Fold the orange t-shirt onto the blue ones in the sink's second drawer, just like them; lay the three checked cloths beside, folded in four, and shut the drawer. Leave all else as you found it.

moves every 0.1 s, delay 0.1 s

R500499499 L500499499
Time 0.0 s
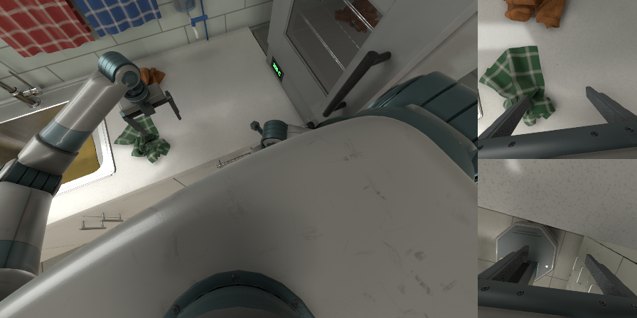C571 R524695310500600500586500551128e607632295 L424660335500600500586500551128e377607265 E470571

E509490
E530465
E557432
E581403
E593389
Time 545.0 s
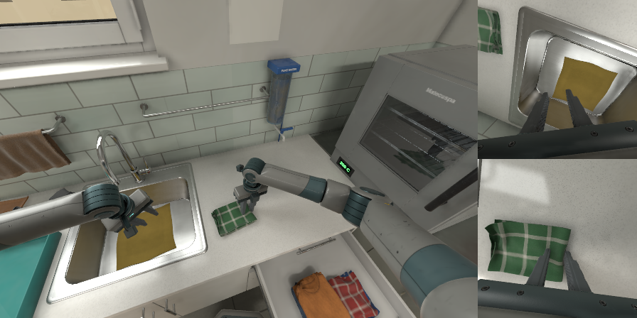C545 R505692354493600497590507542032e584617314 L414665331500595532432524430039e342593265 E503545

R495501496500500500492
R495501496
R495501496500500500493
R495501496500500500493
R496502496
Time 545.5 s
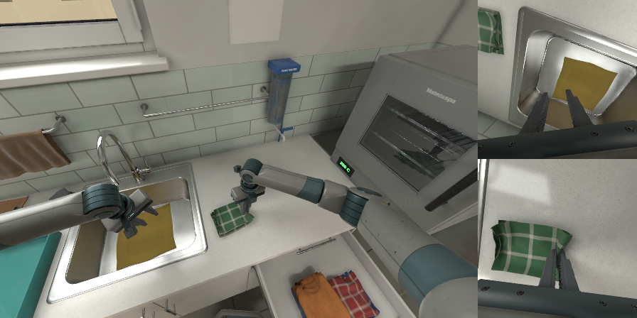C545 R503692353493600497590508543006e583617314 L414665331500595532432524430039e342593265 E503545

R496502496
R497502496
hold
hold
hold
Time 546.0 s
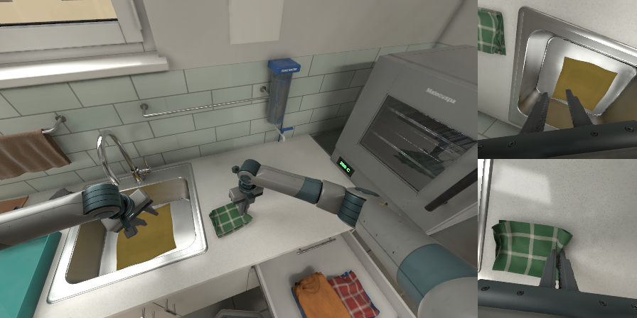C545 R501692352493600497590508543006e582617314 L414665331500595532432524430039e343593265 E503545

hold
R501502498500500500495
hold
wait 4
R500496498
R498489497499500500500
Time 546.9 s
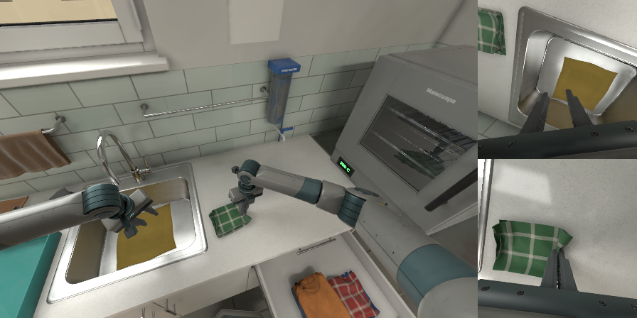C545 R501692352492600497590508543003e582618314 L414665331500595532432524430039e343593265 E503545

R496478497499500501500
R494469496
R493463495499500501500
R493461495499500501500
R494460495499501501500
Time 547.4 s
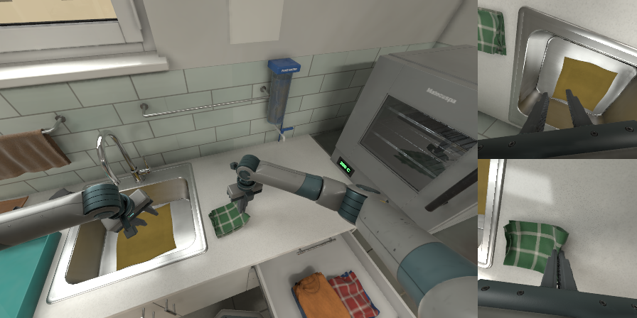C545 R499684350492600496590509543003e582615316 L414665331500595532432524430039e343593264 E503545

R496460494500503500500
R497460494501505500500
R498460494502507499500
R500460494502508499500
R500461494502508499500e500484509
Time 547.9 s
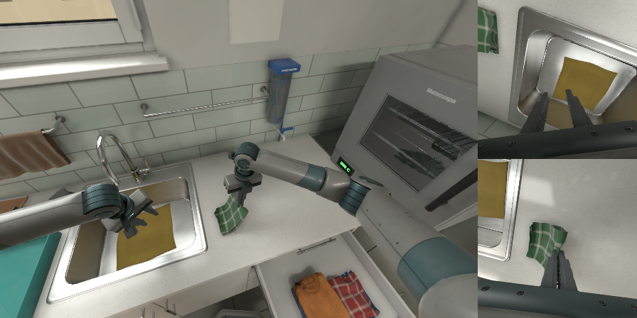C545 R497669349491600497592509539003e582610319 L414665331500595532432524430039e343593264 E503545

R500466495502507499500
R501473496502505499500
R501483497
R501490498500502500500
hold
